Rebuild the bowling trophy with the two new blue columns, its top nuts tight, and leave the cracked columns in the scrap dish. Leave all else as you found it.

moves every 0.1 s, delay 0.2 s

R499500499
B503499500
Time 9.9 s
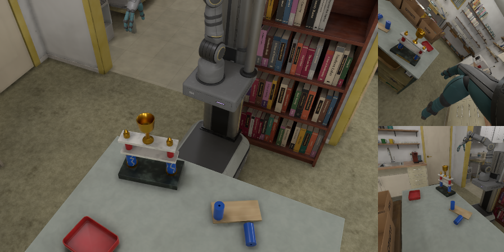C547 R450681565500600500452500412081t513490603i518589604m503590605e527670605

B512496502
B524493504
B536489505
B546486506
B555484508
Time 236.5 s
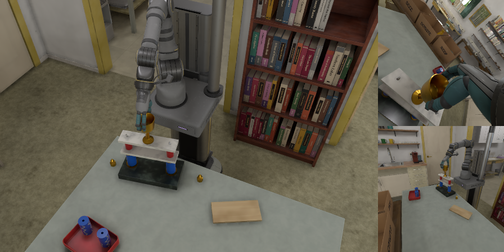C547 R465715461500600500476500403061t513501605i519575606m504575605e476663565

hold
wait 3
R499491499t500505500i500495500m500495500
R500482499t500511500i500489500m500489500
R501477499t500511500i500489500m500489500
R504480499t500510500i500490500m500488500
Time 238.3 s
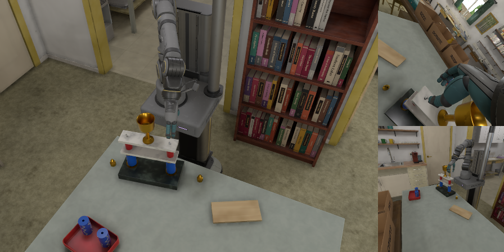C547 R491722456499600500486500401034t513516604i518561605m503564605e479661558

R535551493500494499500m500501500
R529555494500494499500t500497500
R520560495500495499500
R513561497499495500500
R507559499499495499500
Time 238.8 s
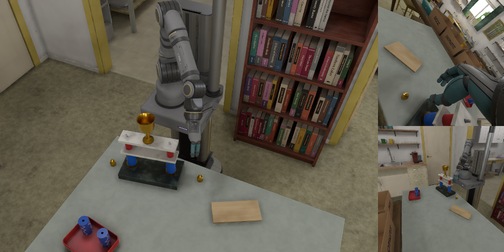C547 R509743452499600500495500400033t513517605i518562606m504563605e484660544

R502554500500496499500
R500544500500497499500e518511472
R499533500500498500500
R499520500
hold
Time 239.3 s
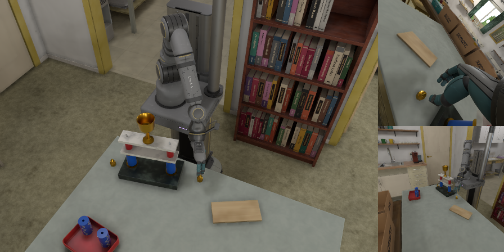C547 R513769451500600500502500400034t513516605i518562606m504563605e490664527

hold
hold
hold
hold
R500506501500500499500
R501514502
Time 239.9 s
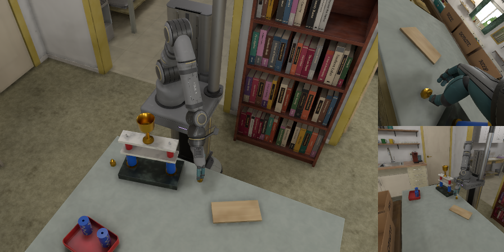C547 R513774451499600500503500400034t513516605i518562606m504563605e493666523

R500521502
R500523501
R500522500
R500520500
hold
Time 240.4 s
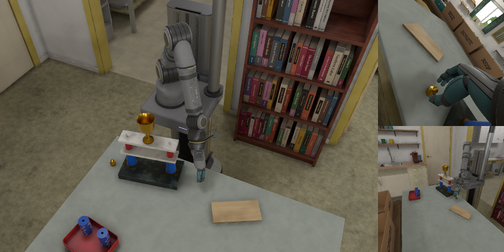C547 R513780452500600500503500400034t513516605i518562606m504563605e492668518

R499506500
hold
R499500500
hold
Rt500504500i500496500m500498500
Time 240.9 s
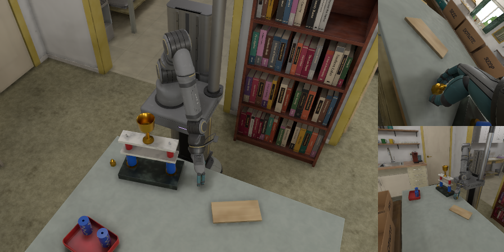C547 R513785452500600500503500400034t513516605i518562606m504563605e492671513

Rt500506500i500494500m500495500
Ri500494500
Rt500505500i500494500m500495500
Rt500504500i500494500m500495500
Rt500504500i500494500m500495500
Rt500499500i500499499m500495500
